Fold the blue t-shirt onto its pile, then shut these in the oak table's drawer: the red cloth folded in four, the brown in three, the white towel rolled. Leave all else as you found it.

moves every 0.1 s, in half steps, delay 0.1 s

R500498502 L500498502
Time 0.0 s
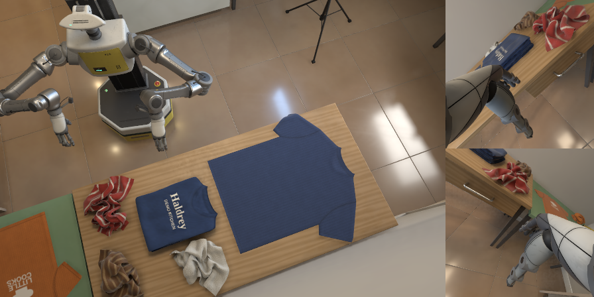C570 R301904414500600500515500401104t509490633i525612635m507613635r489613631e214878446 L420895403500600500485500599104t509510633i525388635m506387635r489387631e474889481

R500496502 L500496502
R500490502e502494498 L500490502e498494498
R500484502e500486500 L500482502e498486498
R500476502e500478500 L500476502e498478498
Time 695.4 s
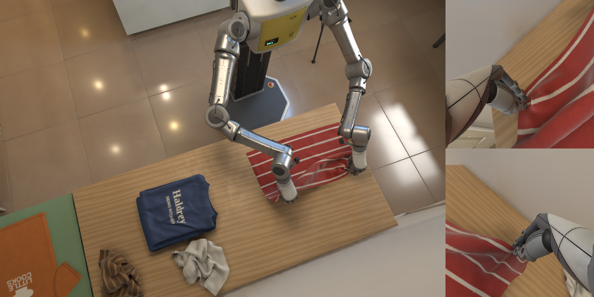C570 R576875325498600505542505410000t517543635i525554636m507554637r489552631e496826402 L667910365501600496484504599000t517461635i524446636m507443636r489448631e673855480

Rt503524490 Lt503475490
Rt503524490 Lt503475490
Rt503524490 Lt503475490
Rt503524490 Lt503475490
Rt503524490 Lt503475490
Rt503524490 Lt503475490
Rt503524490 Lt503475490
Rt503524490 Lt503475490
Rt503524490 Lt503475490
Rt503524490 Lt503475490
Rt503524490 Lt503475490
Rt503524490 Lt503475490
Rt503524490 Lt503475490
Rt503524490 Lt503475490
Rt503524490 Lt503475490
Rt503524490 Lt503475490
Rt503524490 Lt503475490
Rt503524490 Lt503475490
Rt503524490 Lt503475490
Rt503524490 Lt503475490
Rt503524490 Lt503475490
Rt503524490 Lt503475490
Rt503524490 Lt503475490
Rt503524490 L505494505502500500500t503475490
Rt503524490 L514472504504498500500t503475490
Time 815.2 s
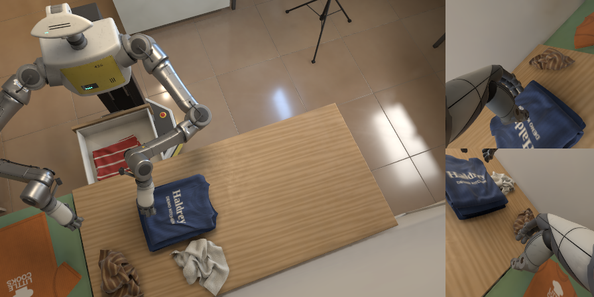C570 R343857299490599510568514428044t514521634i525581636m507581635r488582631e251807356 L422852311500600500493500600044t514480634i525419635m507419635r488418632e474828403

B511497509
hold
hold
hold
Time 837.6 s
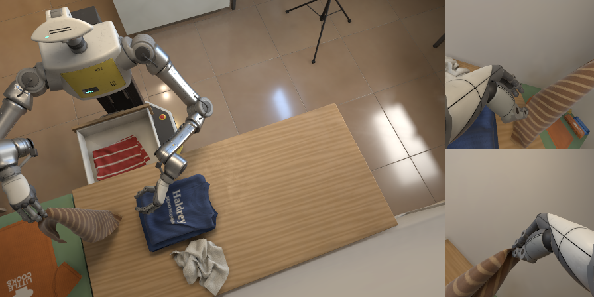C570 R355767288519582446550445434000t517540635i524552635m507554636r488551631e266797341 L411849312408531477476500597035t514475634i525424635m506423635r488423631e474863430

Rt503526490
Rt503526490
Rt503526490
Rt503526490
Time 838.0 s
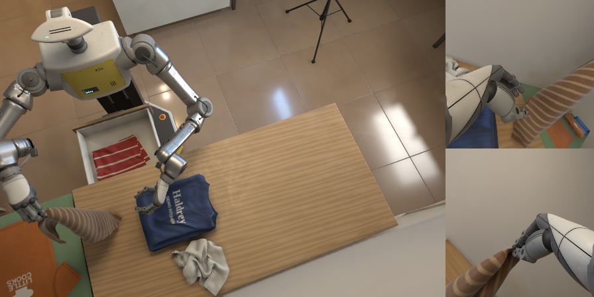C570 R355767288519582446550445434000t517540635i524552635m507554636r488551631e266797341 L411849312408531477476500597035t514475634i525424635m506423635r488423631e474863430

Rt503526490
Rt503526490
R500498504500496500500t503526490
R500498504500488500500t503526490
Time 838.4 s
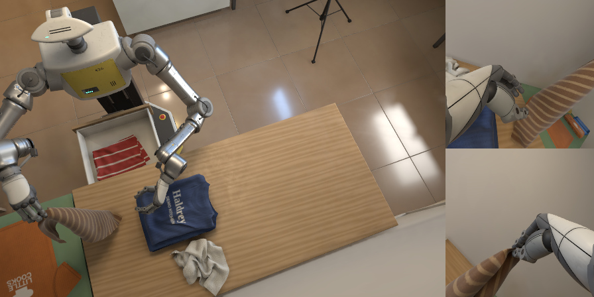C570 R355767288519582446551445434000t517540635i524552635m507554636r488551631e266797341 L411849312408531477476500597035t514475634i525424635m506423635r488423631e474863430

R497498506498482500500t503526490
R497498506498478502500t503526490
R497496506498476502500t503526490
R498496504500478500500t503526490
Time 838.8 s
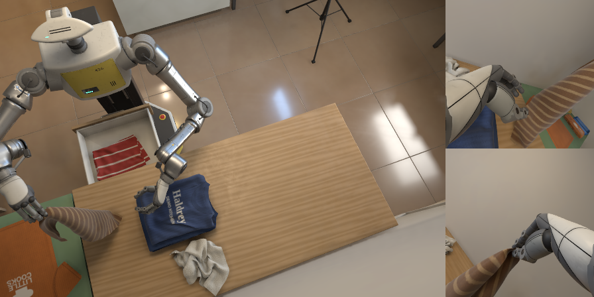C570 R355766289527581448561444444000t517540635i524552635m507554636r488551631e262798343 L411849312408531477476500597035t514475634i525424635m506423635r488423631e474863430

R500498504500478500500t503526490
R499498506498478500500t503526490
R499498506500478502500t503526490
R498498504500478502500t503526490
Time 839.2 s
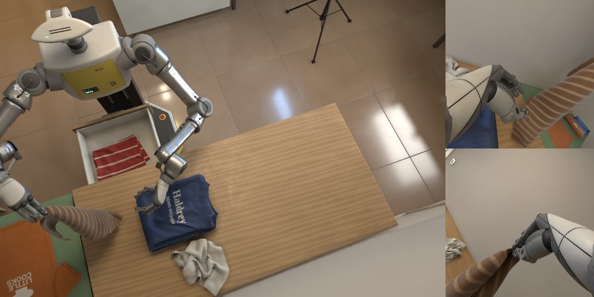C570 R355767289534581453569445454000t517540635i524552635m507553636r488551631e260799344 L411849312408531477476500597035t514475634i525424635m506423635r488423631e474863430

R500498504498476500500t503526490
R500498504498476500500t503526490
R499498506500478502500t503526490
R497496506500478502500t503526490
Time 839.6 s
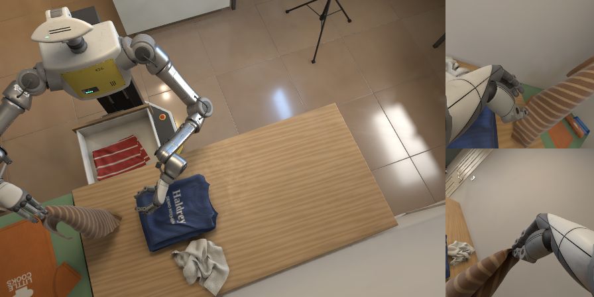C570 R355767290541581459577445469000t517540635i524552635m507553636r488551631e258800345 L411849312408531477476500597035t514475634i525424635m506423635r488423631e474863430

R500496504500478500500t503526490
R500498504500478500500t503526490
R500498504500478502500t503526490
R500498504500478502500t503526490
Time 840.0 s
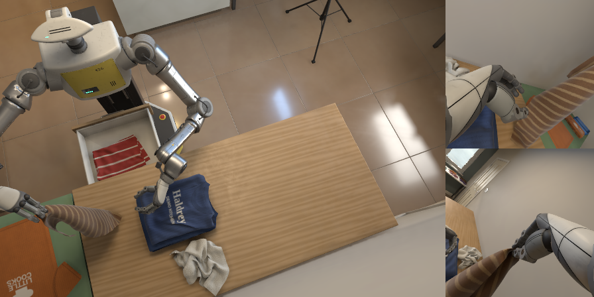C570 R355767290547582466582445481000t517540635i524552635m507553636r488551631e258800345 L411849312408531477476500597035t514475634i525424635m506423635r488423631e474863430

R501496506498476502500t503526490
R501496506498476500500t503526490
R500498504500478500500t503526490
R500498504500478502500t503526490
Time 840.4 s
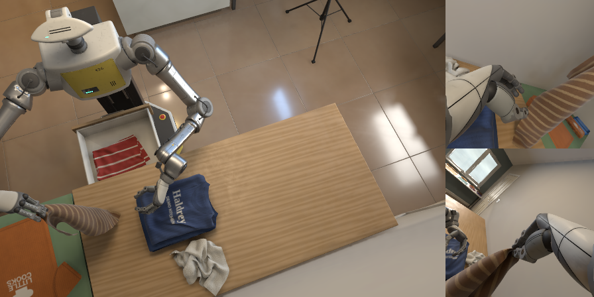C570 R355766291552581473584446496000t517540635i524552635m507553636r488551631e261800344 L411849312408531477476500597035t514475634i525424635m506423635r488423631e474863430

R502498504500478502500t503526490
R502498504500478502500t503526490
R502496504500478502500t503526490
R502498504500478502500t503526490
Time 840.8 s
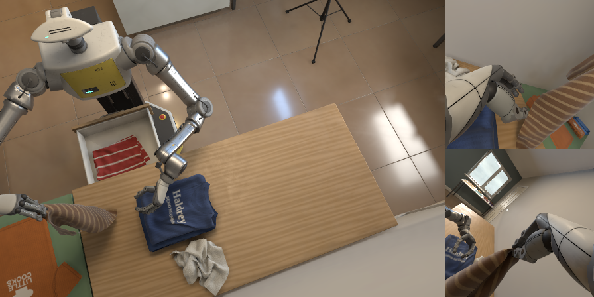C570 R355767291555582483584447513000t517540635i524552635m507553636r488551631e267799341 L411849312408531477476500597035t514475634i525424635m506423635r488423631e474863430

R500498504498478502500t503526490
R500498504498478502500t503526490
R502496504500478502500t503526490
R502496504500478502500t503526490
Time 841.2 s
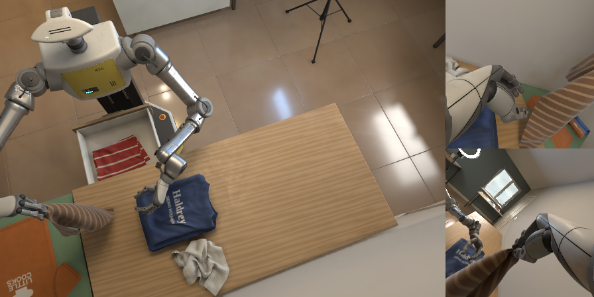C570 R355767292556582491581447526000t517540635i524552635m507553636r488551631e271798339 L411849312408531477476500597035t514475634i525424635m506423635r488423631e474863430

R502498504500478502500t503526490
R502498504498478502500t503526490
R502498504498478502500t503526490
R501496506500478502500t503526490
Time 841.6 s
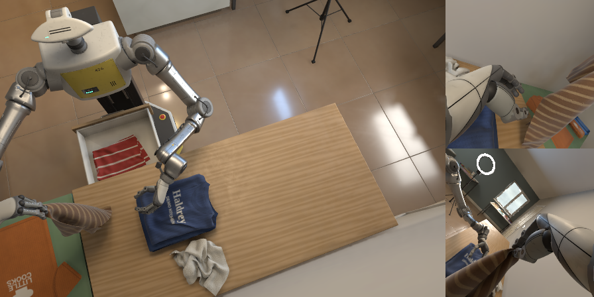C570 R355767292556583500576448540000t517540635i524552635m507553636r488551631e278795336 L411849312408531477476500597035t514475634i525424635m506423635r488423631e474863430

R503496506500476502500t503526490
R502498504500478502500t503526490
R502498504500480502500t503526490
Rt503526490
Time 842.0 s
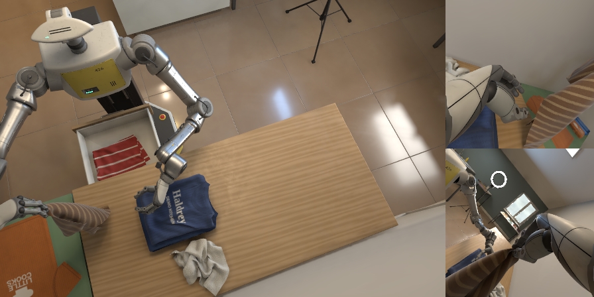C570 R355767293555583509568449552000t517540635i524552635m507553636r488551631e285790335 L411849312408531477476500597035t514475634i525424635m506423635r488423631e474863430

Rt503526490
R499498506498500502500t503526490
Rt503526490
Rt503526490
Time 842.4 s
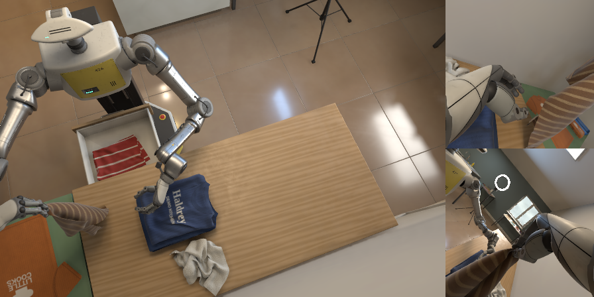C570 R355767293554583510567450555000t517540635i524552635m507554636r488551631e287789334 L411849312408531477476500597035t514475634i525424635m506423635r488423631e474863430

R502498502t503526490
Rt503526490
Rt503526490
Rt503526490
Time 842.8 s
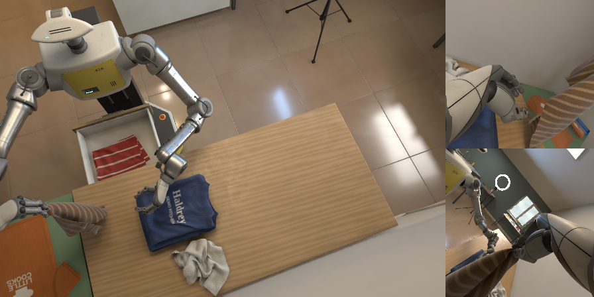C570 R355767293554584510567450555000t517540635i524552635m507554636r488551631e287788334 L411849312408531477476500597035t514475634i525424635m506423635r488423631e474863430

Rt503526490
Rt503526490
Rt503526490
Rt503526490
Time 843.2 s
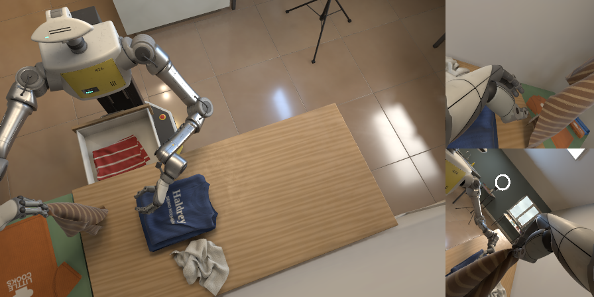C570 R355767293554584510567450555000t517540635i524552635m507554636r488551631e287788334 L411849312408531477476500597035t514475634i525424635m506423635r488423631e474863430

Rt503526490
Rt503526490
Rt503526490
Rt503526490
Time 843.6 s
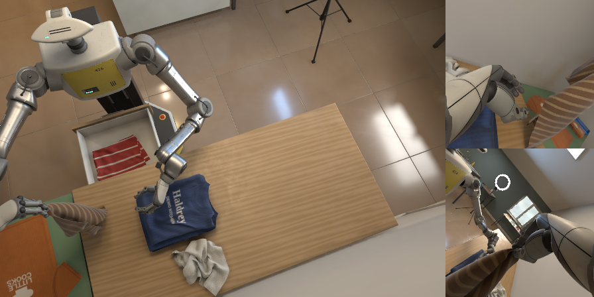C570 R355767293554584510567450555000t517540635i524552635m507554636r488551631e287788334 L411849312408531477476500597035t514475634i525424635m506423635r488423631e474863430

Rt503526490
Rt503526490
Rt503526490
Rt503526490
Rt503526490
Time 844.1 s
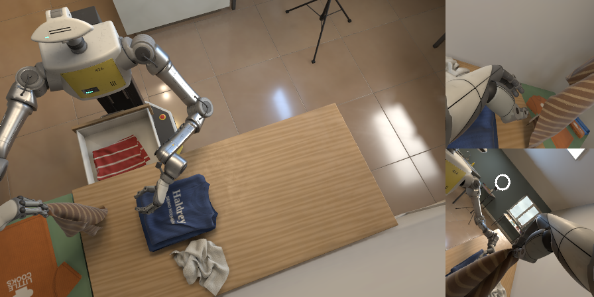C570 R355767293554584510567450555000t517540635i524552635m507554636r488551631e287788334 L411849312408531477476500597035t514475634i525424635m506423635r488423631e474863430

Rt503526490
Rt503526490
Rt503526490
Rt503526490
Rt503526490
Rt503526490
Rt503526490
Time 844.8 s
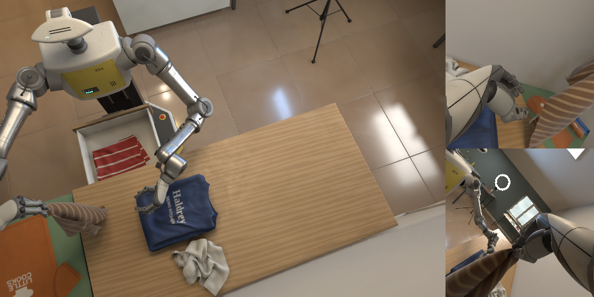C570 R355767293554584510567450555000t517540635i524552635m507554636r488551631e287788334 L411849312408531477476500597035t514475634i525424635m506423635r488423631e474863430

Rt503526490
Rt503526490
Rt503526490
Rt503526490 L500496502500500502500i500501500m500501500r500501500
Rt503526490 L491482487500502504500r500503500
Rt503526490 L480464467499506506500t500493499i500504499m500502499
Rt503526490 L475454459497508508500t500499501i500502500m500502500
Rt503526490 L473450456497508510500t500497500i500502500
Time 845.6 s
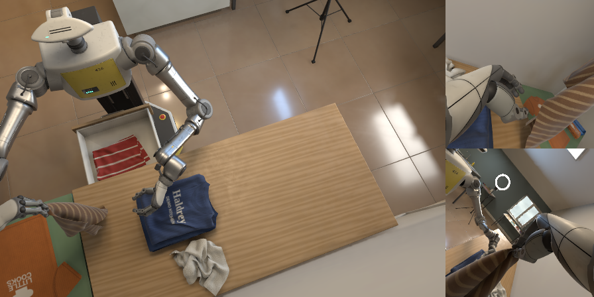C570 R355766293554584510567450555000t517540635i524552635m507554636r488551631e287788334 L409846309407529479478500598033t515474634i525425635m506424635r488425631e473861426

Rt503526490 L475450457499508510500t500491498i500506499m500504499
Rt503526490 L475450457499506508500t499500500i500499500m501500500
Rt503526490 L475450459497506508500i500499500m500500501
Rt503526490 L475452459497506508500m500499501
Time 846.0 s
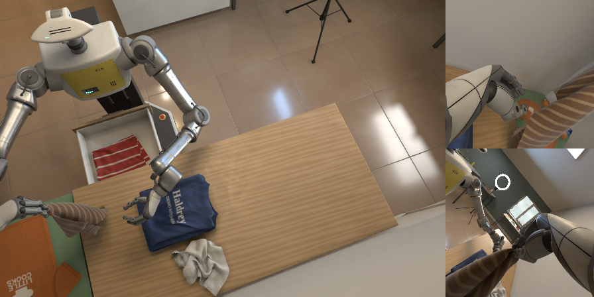C570 R355767293554584510567450555000t517540635i524552635m507554636r488551631e287788334 L403835298404522485484500599022t516467633i525430635m507427635r488426631e470854413

Rt503526490 L468462468499506508500
Rt503526490 L460472479499504508500
Rt503526490 L456478485499504508500
Rt503526490 L455478487499504508500
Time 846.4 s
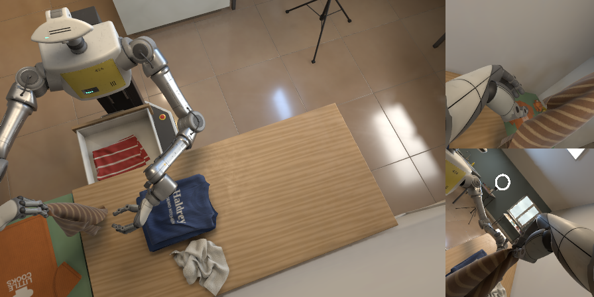C570 R355767293554584510567450555000t517540635i524552635m507554636r488551631e287788334 L394826290402515490490500599029t515472634i525427635m507426636r488426631e463848402

Rt503526490 L455480487499504508500e471486470
Rt503526490 L457480487499502508500
Rt503526490 L475484491
Rt503526490 L490492501
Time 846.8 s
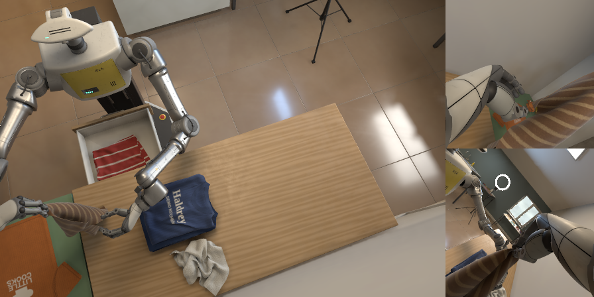C570 R355767293554584510567450555000t517540635i524552635m507554636r488551631e287788334 L385822287401509493492500600029t515472634i525427635m507426636r488426631e458846398

Rt503526490 L500498504500500500500
Rt503526490
Rt503526490 L502496504
Rt503526490
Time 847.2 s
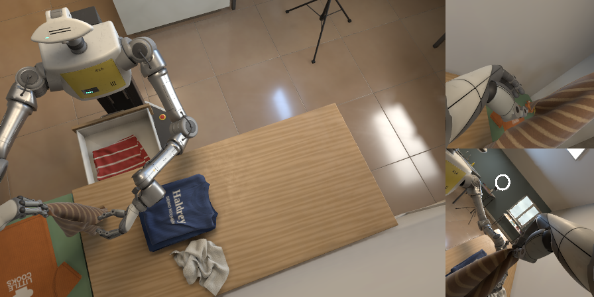C570 R355767293554584510567450555000t517540635i524552635m507554636r488551631e287788334 L384822286401509493493500600029t515472634i525427635m507426636r488426631e457846397

Rt503526490
Rt503526490 L502498504
Rt503526490
Rt503526490
Rt503526490
Rt503526490 L493498507500490500500
Rt503526490 L484496514500482500500
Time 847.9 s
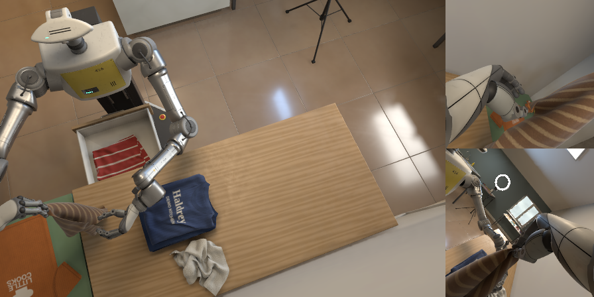C570 R355767293554584510567450555000t517540635i524552635m507554636r488551631e287788334 L384822286401509493493500600029t515472634i525427635m507426636r488426631e457846397

Rt503526490 L480492518498478502500
Rt503526490 L478492517498476504500
Rt503526490 L478492516500476504500e444550513
Rt503526490 L478492514500478504500e452536510
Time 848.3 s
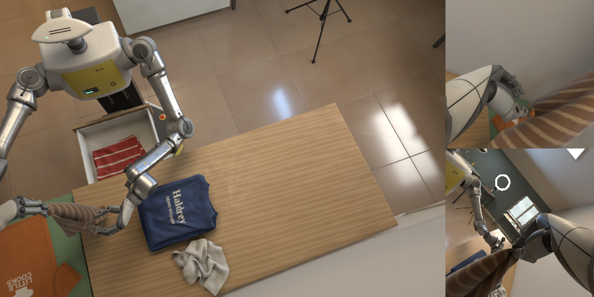C570 R355767293554584510567450555000t517540635i524552635m507554636r488551631e287788334 L380821288403509477477500597029t515472634i525427635m507426636r488426631e451855401

Rt503526490 L479496508500486502500e466518502
Rt503526490 L480498500e479502493
Rt503526490 L478498495498498502500e485496490
Rt503526490 L478496495498498502500e485494490
